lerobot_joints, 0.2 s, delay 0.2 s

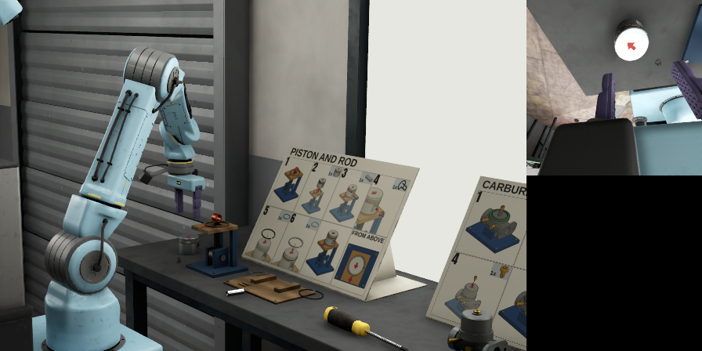R joints 1 23 40 108 -35 65 29, 451 223 110, 0 0 -100, 0 -100 0, 62. Torso joints 442. Camera -718 -1497 563, 63 76 -18, 77 -64 1
{"j1.pos": 0.9, "j2.pos": 22.7, "j3.pos": 39.6, "j4.pos": 108.0, "j5.pos": -35.2, "j6.pos": 64.8, "j7.pos": 29.1, "grip.pos": 86, "t1.pos": 441.7}

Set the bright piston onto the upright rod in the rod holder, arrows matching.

{"j1.pos": -0.4, "j2.pos": 24.8, "j3.pos": 38.3, "j4.pos": 109.3, "j5.pos": -35.9, "j6.pos": 60.9, "j7.pos": 31.9, "grip.pos": 86, "t1.pos": 441.7}
